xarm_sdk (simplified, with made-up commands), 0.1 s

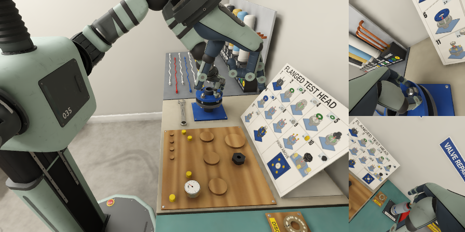R 508 -105 427, -1 0 -100, 100 1 -1, 61, tips 13 -11 103, 13 89 104, 5 37 62, -9 34 56. L 540 408 114, 0 0 -100, -59 -80 0, 18, tips 18 -19 105, 13 -61 105, 5 -37 56, -8 -34 51. Base. Camera 464 -389 573, -14 79 -59, 99 13 -6
right.set_servo_cartesian([508.3, -104.7, 427.0, -179.6, 0.2, 90.3])
right.set_gripper_position(640)
right.move_thumb(12.7, -10.6, 103.2)
right.move_index(12.7, 88.9, 103.7)
right.move_middle(5.1, 36.6, 62.3)
right.move_ring(-8.6, 33.9, 55.7)
left.set_servo_cartesian([540.1, 407.8, 114.4, 179.9, 0.0, -36.4])
left.set_gripper_position(190)
left.move_thumb(17.7, -18.7, 104.6)
left.move_index(12.8, -61.3, 105.1)
left.move_middle(5.5, -37.3, 55.8)
left.move_ring(-8.5, -34.3, 50.8)
base.move(0.0, 0.0, 0.0)

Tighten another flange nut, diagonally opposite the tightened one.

right.set_servo_cartesian([508.5, -104.6, 426.9, -179.6, 0.2, 90.3])
right.set_gripper_position(639)
right.move_thumb(12.7, -10.6, 103.3)
right.move_index(12.8, 88.0, 104.2)
right.move_middle(5.0, 36.7, 62.3)
right.move_ring(-8.3, 33.6, 55.9)
left.set_servo_cartesian([540.3, 408.0, 117.3, 179.9, 0.1, -36.4])
left.set_gripper_position(234)
left.move_thumb(13.7, -15.4, 104.6)
left.move_index(12.7, -63.2, 105.4)
left.move_middle(5.5, -37.1, 60.9)
left.move_ring(-8.5, -33.8, 54.2)
base.move(-0.1, -0.1, 0.0)
